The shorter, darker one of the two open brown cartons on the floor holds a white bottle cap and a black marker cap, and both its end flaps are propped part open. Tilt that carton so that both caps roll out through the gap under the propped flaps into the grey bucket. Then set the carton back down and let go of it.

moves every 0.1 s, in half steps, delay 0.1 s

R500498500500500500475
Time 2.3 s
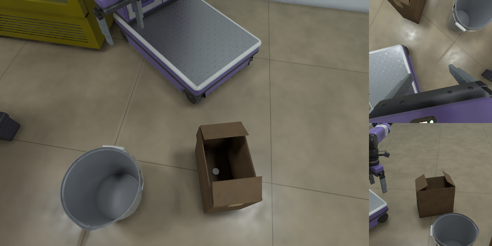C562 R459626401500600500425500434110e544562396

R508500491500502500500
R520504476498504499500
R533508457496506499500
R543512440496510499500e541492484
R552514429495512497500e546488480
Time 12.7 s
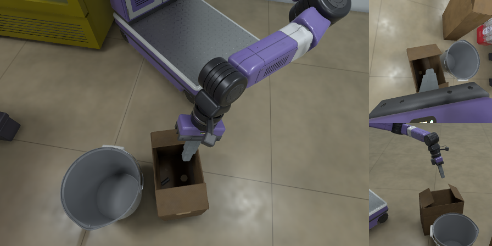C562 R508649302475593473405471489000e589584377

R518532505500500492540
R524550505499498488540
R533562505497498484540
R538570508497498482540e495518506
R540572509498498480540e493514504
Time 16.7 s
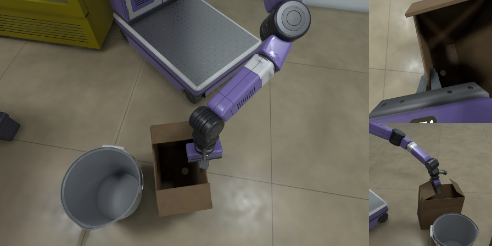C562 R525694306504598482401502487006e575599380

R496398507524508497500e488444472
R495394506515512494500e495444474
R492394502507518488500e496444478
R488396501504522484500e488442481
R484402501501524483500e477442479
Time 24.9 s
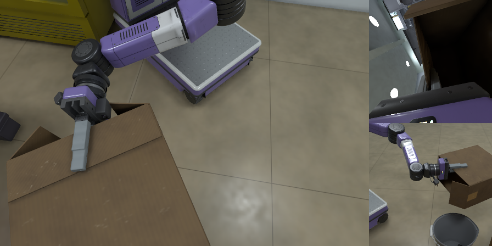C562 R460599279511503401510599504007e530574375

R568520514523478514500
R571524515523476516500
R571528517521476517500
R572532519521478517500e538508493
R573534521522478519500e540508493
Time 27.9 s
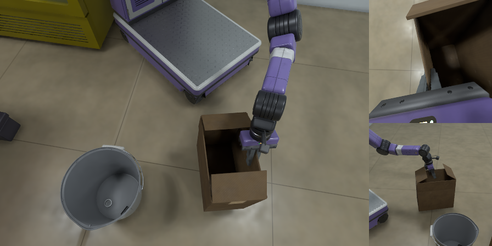C562 R568690310505595469400503492006e594626411

R505556503
R502542501
R500530500501500502500
R500518500
R501510502
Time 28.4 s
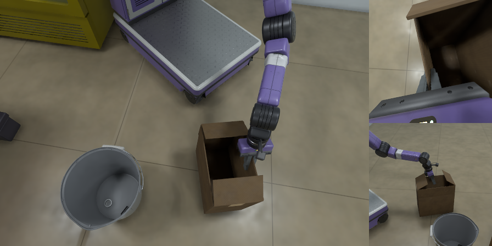C562 R570706310504595469400501490006e591628412

hold
R498498501
hold
hold
hold
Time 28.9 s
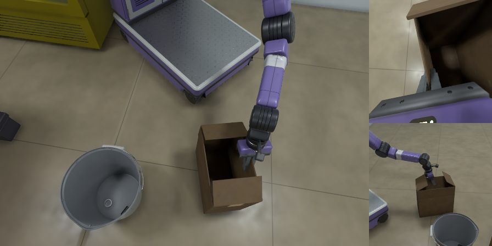C562 R570708310504595469400501490006e590629412

hold
hold
R500498500
hold
R500496500499500502500
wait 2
R498498499500500500540
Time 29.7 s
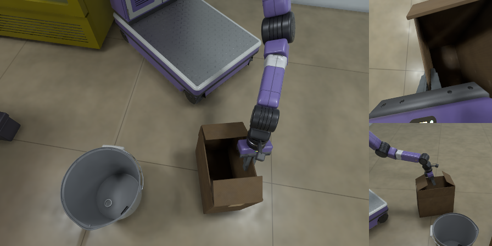C562 R570708310503595469400500490006e590629413

R498500501500500500540
R500500500500500500540
R500498500500500500521
R500478500e511498503
R501456502e518498503
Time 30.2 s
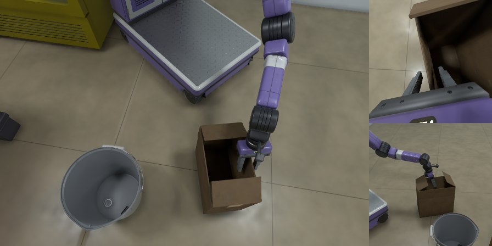C562 R570708310503595469400500491050e590628412

R500434500e518496503
R500418500e516492499
R500408500e519486494
R500404500e520482490
R500402500e519480486
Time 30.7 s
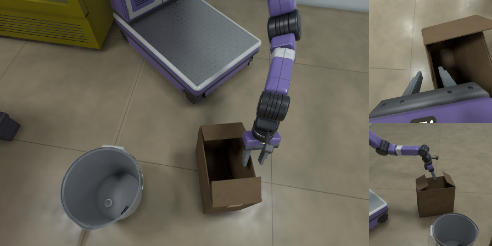C562 R570687310503595469400500490050e595627412

R500404500e518478482
R500422500e514480483
R500444500e511484487
R498472501
R498490501
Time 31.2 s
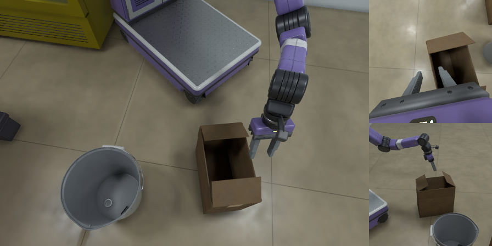C562 R570667310503595469400500490050e599622408

R500498500
hold
hold
hold
hold
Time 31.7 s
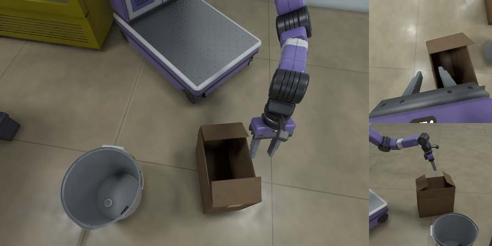C562 R570667310503595469400500490050e599621408

hold
hold
hold
hold
hold
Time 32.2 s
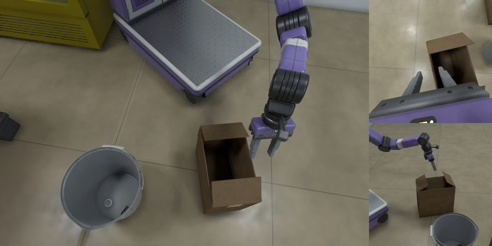C562 R570667310503595469400500490050e599621408

done
